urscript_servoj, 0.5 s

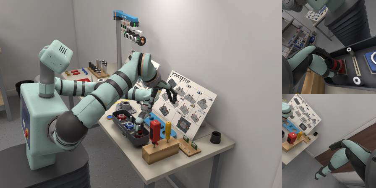R joints 46 132 -8 100 153 -90 42, 391 -405 1263, 0 1 -100, 100 0 0, 81, tips 13 -10 103, 18 89 104, 3 90 105. L joints 87 10 -56 44 146 -123 -56, 498 -55 890, 0 2 -100, 86 51 1, 43, tips 13 -11 104, 18 -67 105, 3 -67 105. Torso joints 210. Base. Camera -111 -1119 1746, 45 77 -46, 87 -50 1
servoj([0.8038, 2.3080, -0.1396, 1.7457, 2.6622, -1.5725, 0.7408]) # right
rq_move(0) # right
set_thumb([0.013, -0.010, 0.103]) # right
set_index([0.018, 0.089, 0.104]) # right
set_middle([0.003, 0.090, 0.105]) # right
servoj([1.5239, 0.1742, -0.9823, 0.7617, 2.5493, -2.1472, -0.9719]) # left
rq_move(120) # left
set_thumb([0.013, -0.011, 0.104]) # left
set_index([0.018, -0.067, 0.105]) # left
set_middle([0.003, -0.067, 0.105]) # left
set_torso([0.210])
set_base([0.000, 0.000, 0.0000])

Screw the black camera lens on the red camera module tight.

servoj([0.8065, 2.3065, -0.1434, 1.7445, 2.6613, -1.5734, 0.7393]) # right
servoj([1.3371, 0.4970, -1.0036, 1.4363, 1.9514, -1.3549, -0.1937]) # left
rq_move(119) # left
set_middle([0.003, -0.066, 0.105]) # left
set_base([0.000, 0.000, -0.0001])
